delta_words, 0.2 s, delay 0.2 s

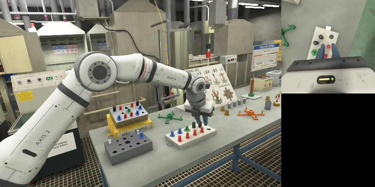R 254 339 661, 29 90 33, 74 1 -67, 23. Base. Camera 415, -2 26 96, 100 9 0

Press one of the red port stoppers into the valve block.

R left 1 down 18 B500500500
